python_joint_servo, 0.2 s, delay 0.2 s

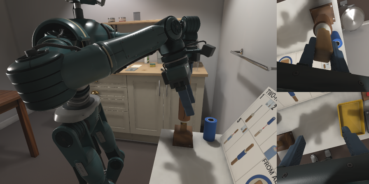R joints 72 68 -62 118 -107 93 58, 455 -320 1092, 33 -7 -94, -22 -98 0, 72. L joints 91 -2 -81 67 -92 99 32, 484 -70 1099, 0 0 -100, 60 80 0, 27. Torso joints 478. Base. Camera 365 -767 1291, -11 94 -34, 99 10 -4
right.servo_j([1.255, 1.192, -1.080, 2.065, -1.875, 1.622, 1.020])
right.gripper.move(0.072)
left.servo_j([1.596, -0.031, -1.421, 1.174, -1.603, 1.720, 0.558])
left.gripper.move(0.027)
torso.move(0.478)
base.move(0.000, 0.000, 0.000)

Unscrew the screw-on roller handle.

left.servo_j([1.596, -0.029, -1.417, 1.175, -1.603, 1.721, 1.491])
left.gripper.move(0.017)
